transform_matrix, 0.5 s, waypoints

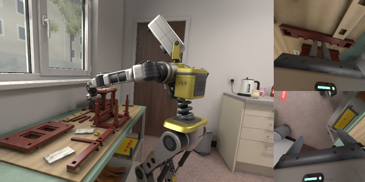R 300 -340 245, 0 0 -100, 20 98 0, 110. L 624 265 54, 18 -24 -95, 81 58 0, 14. Base. Camera -426 725 357, 74 -66 -13, -65 -75 5
right matrix: -0.980 0.199 -0.001 0.300 0.199 0.980 -0.001 -0.340 0.001 -0.001 -1.000 0.245; gripper: 0.110
left matrix: -0.557 0.812 0.176 0.624 0.776 0.584 -0.239 0.265 -0.297 0.004 -0.955 0.054; gripper: 0.014
base: 0.000 0.000 0.000

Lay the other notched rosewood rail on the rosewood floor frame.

left matrix: -0.557 0.812 0.176 0.618 0.776 0.584 -0.238 0.258 -0.296 0.004 -0.955 0.040
